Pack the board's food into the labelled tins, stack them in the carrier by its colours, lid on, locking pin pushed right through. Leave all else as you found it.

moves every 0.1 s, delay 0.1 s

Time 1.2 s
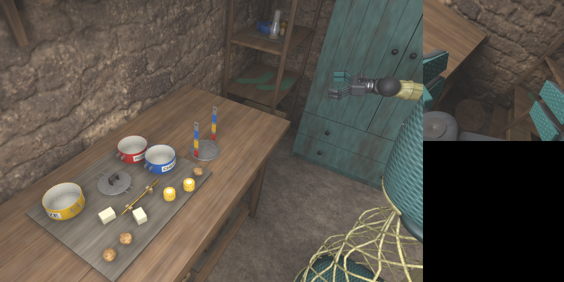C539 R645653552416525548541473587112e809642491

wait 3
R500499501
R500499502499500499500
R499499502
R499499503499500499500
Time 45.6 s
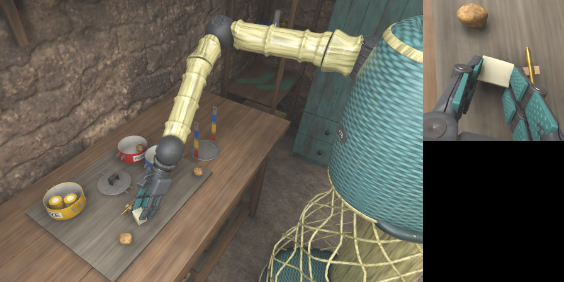C539 R452693397462588471441500580039e511585514

R500500499500500500500
hold
hold
hold
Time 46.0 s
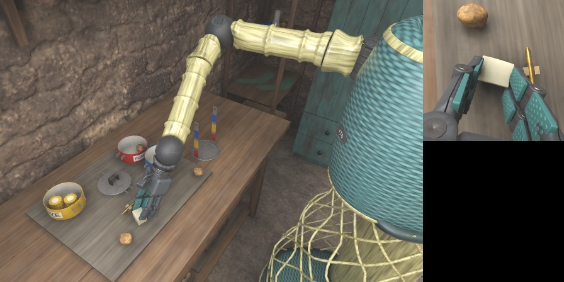C539 R452693397462588472441500580038e511585514

R500488500
R500475502
R501466511500502500500
R502465522500504500500
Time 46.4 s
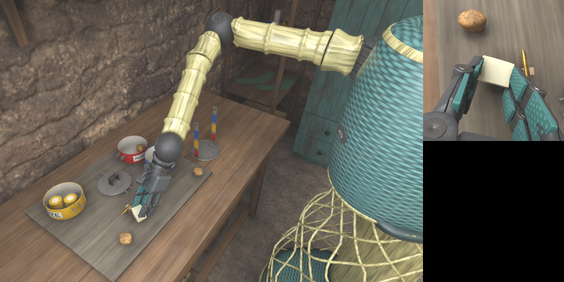C539 R452686398462588472441500581038e512579516

R502469535500506500500
R502474543500507500500e523484535
R503478547500507500500e526488537
R503483549500508499500e527490536
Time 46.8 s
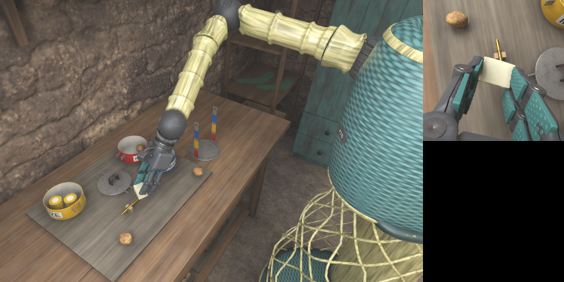C539 R452674414459588475448500586038e521572531

R503489551500508500500e528493535
R503496551500507500500e528498533
R503503551500507500500e527502530
R503508550501507500500e527505529
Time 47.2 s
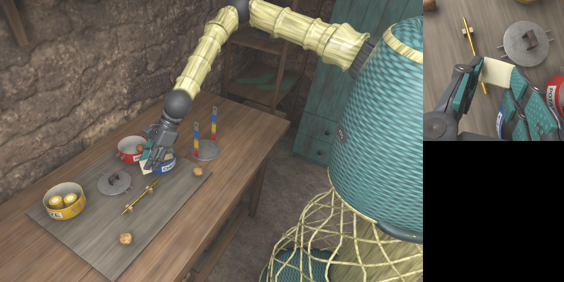C539 R453670436457588480458501591038e534570546

R503509547501507500500
R502509542500506499500
R502507532500505500500
R501506522
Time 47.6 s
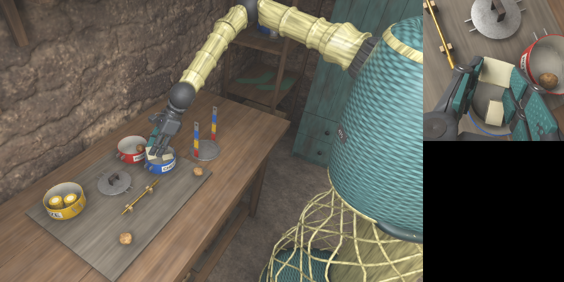C539 R454674456456588484467501594038e543572556

R501503510501502500500
hold
R500499499
hold
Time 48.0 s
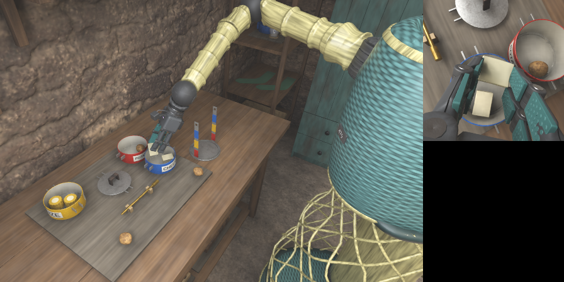C539 R454675460455588486470500595038e545573557

hold
hold
hold
hold
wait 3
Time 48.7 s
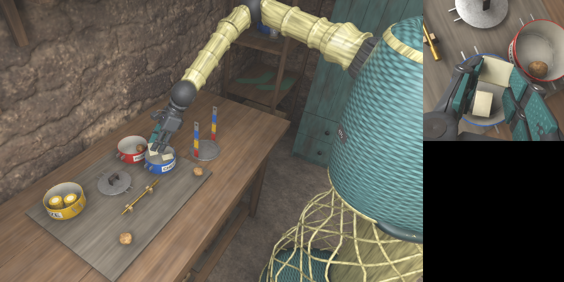C539 R454675460455588486470500595038e545573557

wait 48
R501509499
R502518498
R501523499
R500522499
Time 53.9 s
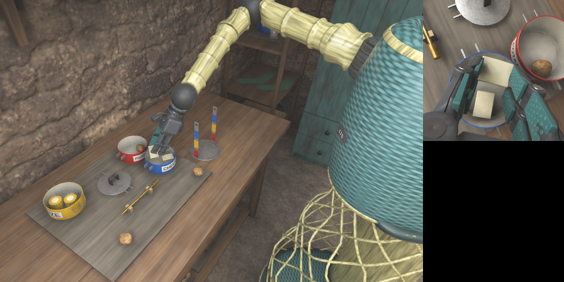C539 R455680460455588486470500595038e543576556

R501522499
R501519499
R501516500e500513501
R500512500e500509501
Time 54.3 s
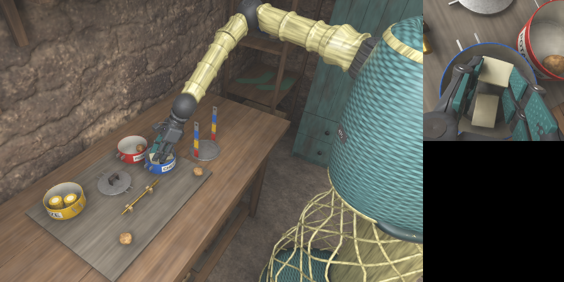C539 R455689460455588486470500595038e541581555

R501507500e499506499
R500502499500499500507e500502500
Re501501501
R500499500500500500500
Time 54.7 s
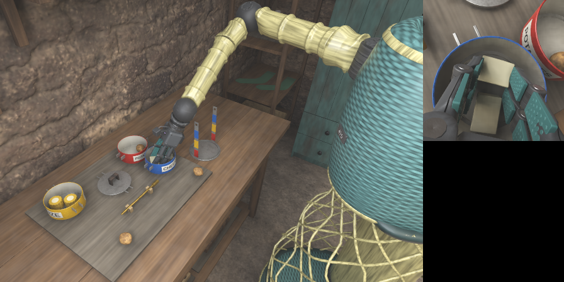C539 R455692460455588485469500595044e541582555

hold
hold
hold
R500488499
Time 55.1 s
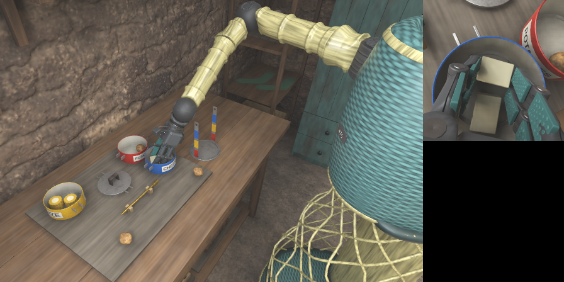C539 R455692460455588485469500595045e541582555

R501475499
R503464499
R506461498500502500500
R511471496500508499500
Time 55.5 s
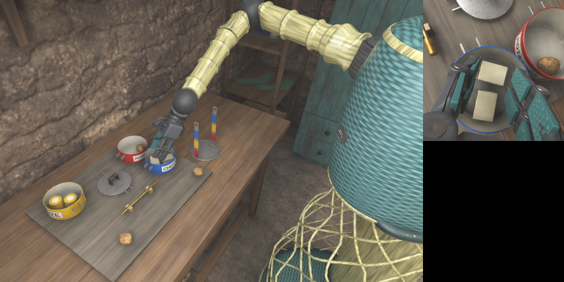C539 R456678459455588486470500595045e544575557

R516485495500514499500
R519494494500517499500
R521497493500518499520
R522498493500518498500
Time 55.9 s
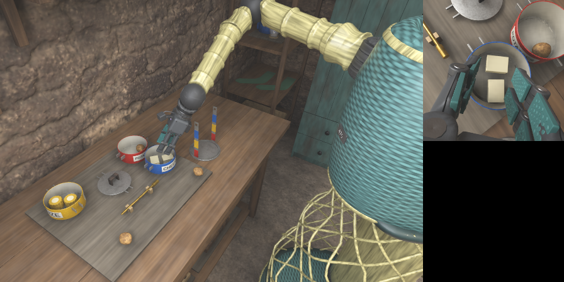C539 R464674457454589496493501600051e544574556

R522498493500518498500
R523498493500518498500
R525500492501517499500
R526502492501517499500e490508492
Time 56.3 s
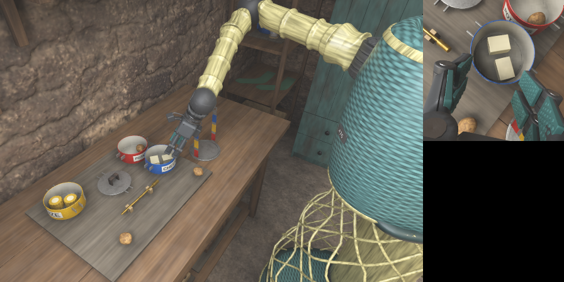C539 R474673455456589508520501598065e541575554

R526504493500518498500
R525505493500518498500
R523506493500517499500
R522507493500516499500
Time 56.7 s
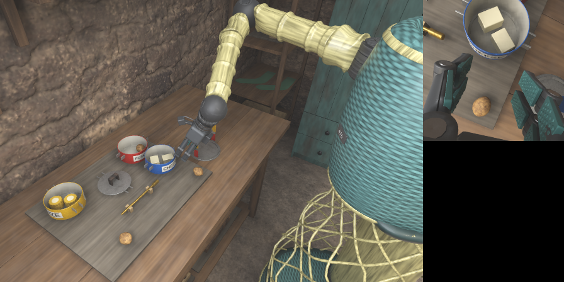C539 R485675452461590519545501589065e536579550

R521506493500515499500
R517505495500512499500
R511504497500508499500
R505502498500504499500
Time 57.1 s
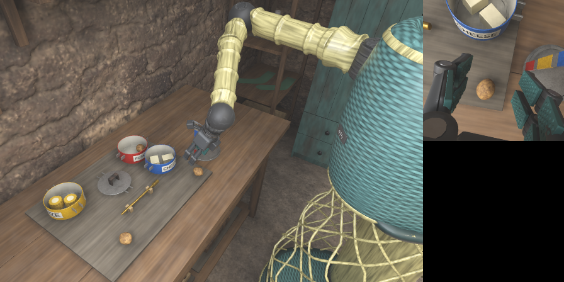C539 R492677450466590526560500580065e533582546

hold
hold
hold
R500513499500504500500
R500525498500508500500
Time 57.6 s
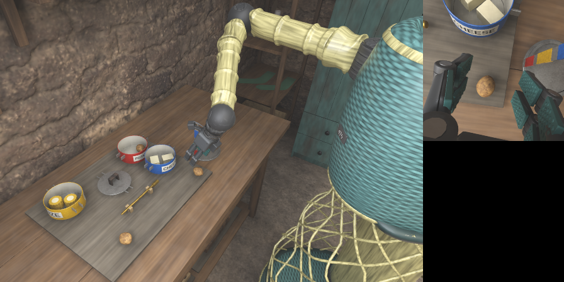C539 R492678450466591526562500579065e532583545

R500531498500506500500
R499528499500503500500
R501523500e498518496
R501517500e500514499
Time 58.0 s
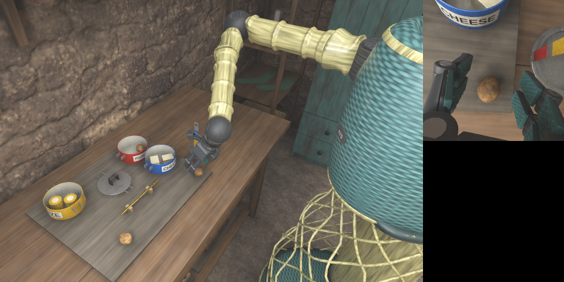C539 R492690449469591529568500573065e529591542

R500509500e500505500
hold
hold
R501499499500500500467
